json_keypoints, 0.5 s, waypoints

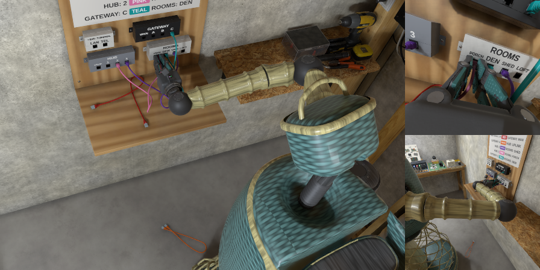R 873 -1 1026, 99 -9 -8, -9 -100 2, 12. Base. Camera -175 522 2260, 45 -35 -82, -46 -88 12
{"arm": {"points": [754.3, 9.8, 1036.2, 874.8, 14.7, 1026.0, 872.0, -16.8, 1026.6]}, "base": [0.0, 0.0, 0.000]}

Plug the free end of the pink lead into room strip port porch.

{"arm": {"points": [751.0, 12.9, 1041.0, 870.4, 9.5, 1025.9, 868.0, -11.3, 1026.3]}, "base": [-0.4, 0.0, 0.000]}
